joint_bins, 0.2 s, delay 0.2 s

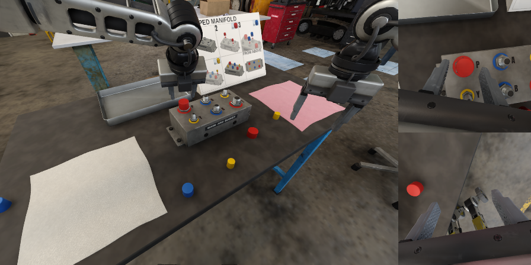R joints 99 62 -86 105 -83 100 -109, 422 -293 128, 0 0 -100, -46 -89 0, 84. L joints 116 15 -113 90 -91 73 86, 536 50 135, 44 10 -89, 21 -98 -1, 50. Torso joints 386. Base. Head 0 45. Camera 122 -1 382, 71 0 -71, 0 -100 0

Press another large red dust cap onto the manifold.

121 102 126 111 122 120 112 144 127 144 137 141 145 133 71 116 128 128 128 128 128 128
